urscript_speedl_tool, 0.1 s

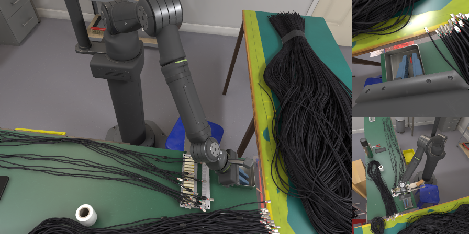R 269 774 348, 70 71 -8, -12 0 -99, 13. Camera 793, 3 78 62, 100 -4 0

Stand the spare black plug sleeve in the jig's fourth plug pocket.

speedl(in_tool([0.024, -0.010, -0.073, -0.01, 0.30, -0.13]), a=5)
rq_move(204)
